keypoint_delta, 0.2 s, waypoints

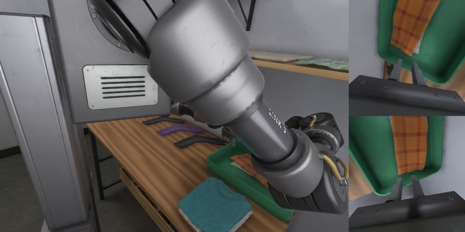R 444 449 535, 31 93 20, 70 -37 61, 25. L 306 449 735, 30 92 27, -69 40 -61, 26. Base. Camera 585, 2 41 91, 100 -5 0

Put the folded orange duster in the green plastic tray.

R518541498494498495471516475 L499500500502500500502500500 B500500501
